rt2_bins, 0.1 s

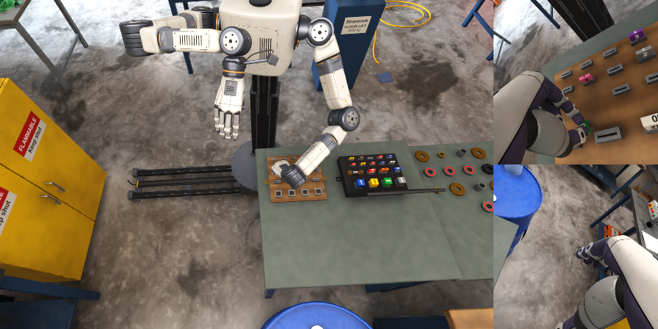R 521 19 1380, 0 0 -100, 100 0 0, 96, tips 15 -12 123, 21 106 124, 4 106 125, -13 107 122, -28 104 102. L 437 183 921, 0 -1 -100, 87 49 0, 0, tips 15 -38 124, 16 -56 124, 6 -44 70, -10 -40 62, -21 -39 56. Base. Camera 1023 181 2019, -48 -14 -86, -21 98 -4

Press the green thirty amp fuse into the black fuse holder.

0 128 128 128 128 128 128 0 128 128 128 128 128 128 128 128 128 128 128 128 128 128 128 128 128 129 128 128 128 255 128 127 128 128 129 128 128 128 127 128 128 127 129 127 127 128 128 128
